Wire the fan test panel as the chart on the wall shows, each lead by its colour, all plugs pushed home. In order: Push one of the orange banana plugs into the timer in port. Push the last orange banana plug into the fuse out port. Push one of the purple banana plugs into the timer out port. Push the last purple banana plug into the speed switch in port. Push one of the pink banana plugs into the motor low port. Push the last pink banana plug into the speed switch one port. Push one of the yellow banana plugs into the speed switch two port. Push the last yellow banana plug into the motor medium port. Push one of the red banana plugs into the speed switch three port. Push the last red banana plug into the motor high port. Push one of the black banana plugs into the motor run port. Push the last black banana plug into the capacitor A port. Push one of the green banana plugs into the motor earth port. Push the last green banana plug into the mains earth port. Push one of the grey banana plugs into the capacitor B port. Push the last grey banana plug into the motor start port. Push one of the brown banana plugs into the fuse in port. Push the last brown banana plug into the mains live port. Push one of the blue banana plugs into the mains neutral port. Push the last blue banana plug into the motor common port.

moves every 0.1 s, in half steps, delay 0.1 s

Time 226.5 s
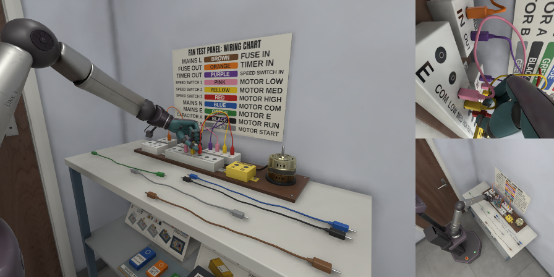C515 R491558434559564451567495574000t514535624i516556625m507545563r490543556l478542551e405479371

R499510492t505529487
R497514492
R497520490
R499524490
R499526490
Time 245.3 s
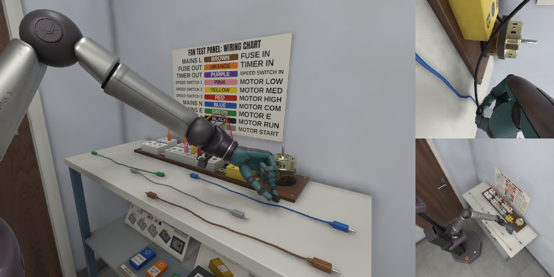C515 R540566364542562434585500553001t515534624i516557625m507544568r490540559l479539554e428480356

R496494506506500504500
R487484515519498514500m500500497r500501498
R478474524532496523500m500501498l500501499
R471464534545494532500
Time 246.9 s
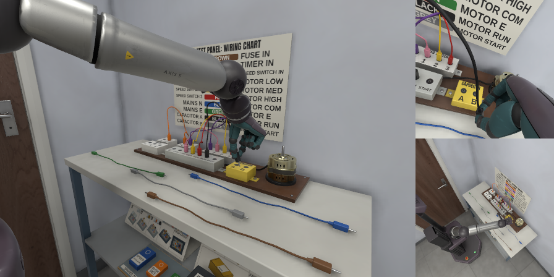C515 R522547391481596522576500565002t516534624i516557625m507545563r490542556l478541551e440481312

R528504591545494534500
R521532562530496523500
R510546529
R501546508
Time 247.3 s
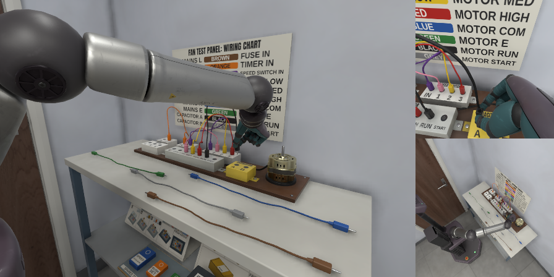C515 R525547407461581544573498568002t516534624i516557625m507545563r490542556l478541551e454495313

R498534502504500500500
R496518500502500500500
hold
hold
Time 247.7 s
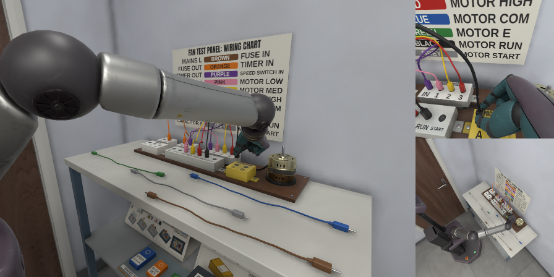C515 R525553408460579547573497568002t516534624i516557625m507545563r490542556l478541551e457499312

hold
R498504500
R498508500
R498512500
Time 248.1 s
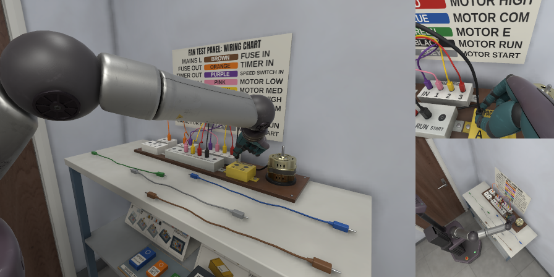C515 R525553408460579547573497568002t516534624i516557625m507545563r490542556l478541551e457499312

R498514500
R498514500
R498514500
R498512500
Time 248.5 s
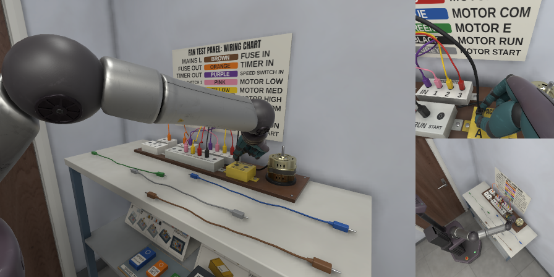C515 R526556408460579547573497568002t516534624i516557625m507545563r490542556l478541551e458500312

hold
hold
hold
hold
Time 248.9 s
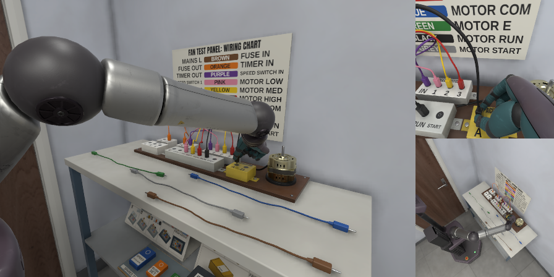C515 R526557408460579547573497568002t517534624i516557625m507545563r490542556l478541551e458500312

R496508500t500518493i502482493m500500501r500501500
R494510498t502528488i505473487
R494510498t502528487i506473486
Rt502528487i506471485m500500499l500501500
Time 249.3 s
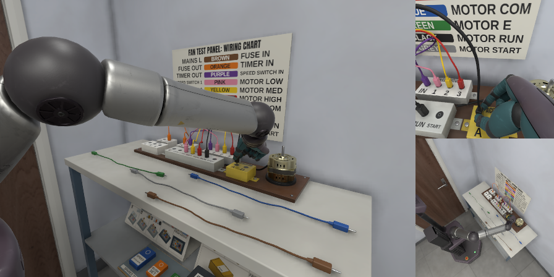C515 R525557408460579547573497568000t517535624i516557625m507545564r490543556l478541551e458500312

Rt501528487
hold
hold
R496510500
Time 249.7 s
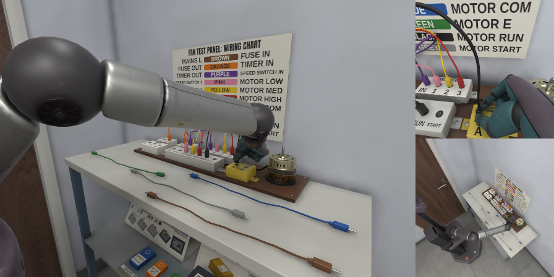C515 R525558408460579547573497568000t517536623i516557625m507545563r490543556l478542551e458500312

R496516500
R494520498
R494522498
R494526498
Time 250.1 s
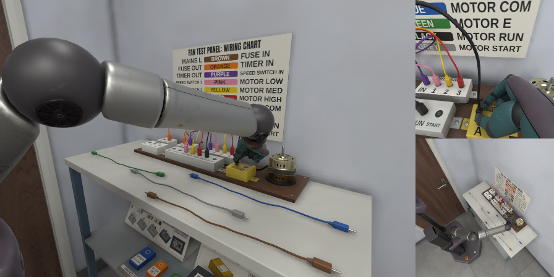C515 R525558408460579547573496568000t518536623i516557625m507545563r490543556l478542551e458501311

R494528499
hold
R494520499
hold
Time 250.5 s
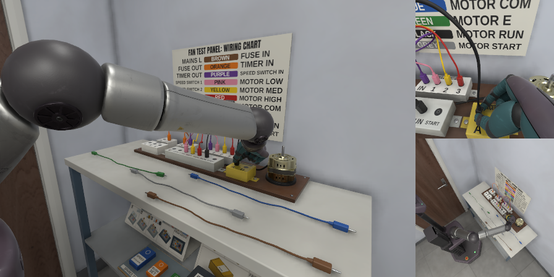C515 R525560407460578548573496568000t518536623i516557625m507545563r490543556l478542551e459501311

hold
R496508500t500514495i503484494
R498498500t499500500i500499500
R498494500t499498500i499502500
R498490498t500496500i499504500
R501476490t499494500i499507499m500500502r500499502l500499501
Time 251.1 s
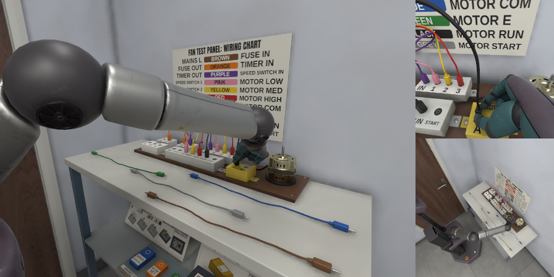C515 R525559407460579547573497568003t518534624i516559626m507545563r490543556l478542551e459501311

R506458478t498493500i499507499m500497504r500498504l501497503
R507438464498500498500t498496501i499504500m500500505r500499503l500499503
R500428454495498494500t498499501m500498505r500499506l501498503
R466446447482496476500m499500507l501499505
